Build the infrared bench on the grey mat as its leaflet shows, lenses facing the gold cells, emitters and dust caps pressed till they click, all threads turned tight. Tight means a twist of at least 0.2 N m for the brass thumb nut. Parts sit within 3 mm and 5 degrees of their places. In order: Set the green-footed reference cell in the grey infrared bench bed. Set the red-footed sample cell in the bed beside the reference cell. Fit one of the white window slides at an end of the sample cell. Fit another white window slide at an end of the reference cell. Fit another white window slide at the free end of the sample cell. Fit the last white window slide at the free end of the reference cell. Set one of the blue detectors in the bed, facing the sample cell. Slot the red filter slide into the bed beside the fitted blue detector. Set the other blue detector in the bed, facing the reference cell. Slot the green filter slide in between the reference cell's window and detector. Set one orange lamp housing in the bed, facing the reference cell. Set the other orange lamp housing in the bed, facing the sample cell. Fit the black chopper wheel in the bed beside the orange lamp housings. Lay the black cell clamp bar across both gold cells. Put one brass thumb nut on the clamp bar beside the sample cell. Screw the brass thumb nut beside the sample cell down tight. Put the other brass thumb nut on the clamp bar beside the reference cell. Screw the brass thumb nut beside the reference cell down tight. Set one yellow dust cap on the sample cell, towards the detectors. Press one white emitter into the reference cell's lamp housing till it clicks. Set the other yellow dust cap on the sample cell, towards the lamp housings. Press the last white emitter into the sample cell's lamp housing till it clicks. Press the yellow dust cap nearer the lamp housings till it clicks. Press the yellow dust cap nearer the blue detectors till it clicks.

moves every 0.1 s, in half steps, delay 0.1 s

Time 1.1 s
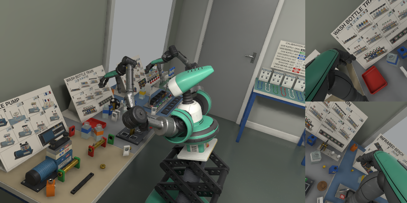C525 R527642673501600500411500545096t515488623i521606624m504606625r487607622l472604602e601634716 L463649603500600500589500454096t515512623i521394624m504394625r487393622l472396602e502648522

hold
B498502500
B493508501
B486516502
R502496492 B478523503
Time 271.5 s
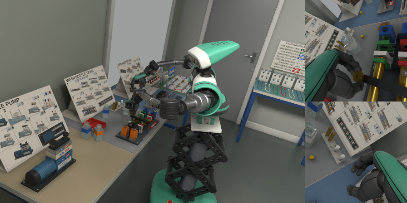C525 R502685702501600500401501487029t515525624i524568626m506569625r490541566l479539560e597630753 L501696620500600500519500402017t515469624i524435625m506437625r490459557l479459552e540631523

L499498498499596498500
L501498498499608498500r500498499
L501498498499614498500
L501498498499616498500
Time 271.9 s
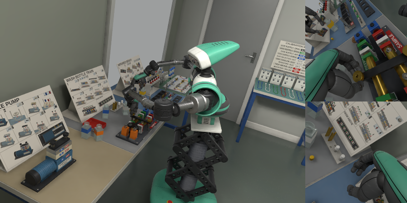C525 R502685702501600500401501487029t515525624i524568626m506569625r490541566l479539560e597631753 L500696621500600500442500419017t515469623i524435625m506437625r490457556l478459551e532638536

L500498500499616498500e455504601
L500496500499606498500t501490497i499507498m500506498e465488596
L500496500498584499500t500499500i500501500m500501500
L501496498498554499500t500501500i500499500m500499500
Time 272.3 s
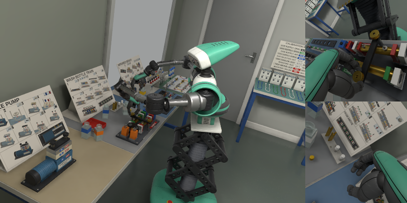C525 R502685702501600500401501487029t515525624i524568626m506569625r490541566l479539560e597630753 L500696621500600500403500474018t514469624i524435625m506436626r490457556l478459551e524637554

L501498498498526499500t500501500i500498500m500499500
Lt500501500i500498500m500498500
L501500498500500500500
Lm500499499
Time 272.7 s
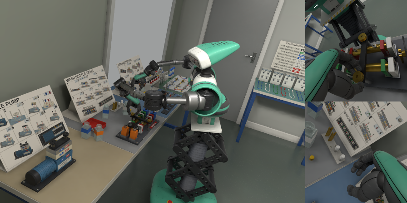C525 R502685702501600500401501487029t515525624i524568626m506569625r490541566l479539560e597630753 L500695620501600499400501491023t514471624i524433626m506433626r490457556l478459551e524637557

hold
L500498500500490500500
L500500500501466502500e507494469
L501500498501438502500
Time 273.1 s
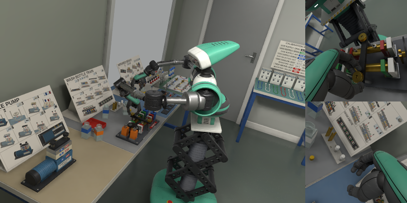C525 R502685702501600500401501487029t515525624i524568626m506569625r490541566l479539560e597630753 L500695621500600500401500485024t514471624i525432626m506433625r490457556l478459551e524637554

L501498496502410501500t501501500m500499500r500501502l500501502
L503498497502392501500e537498405
L503500497500386500500
L502500499502386501500m500501500r500500501e550486411
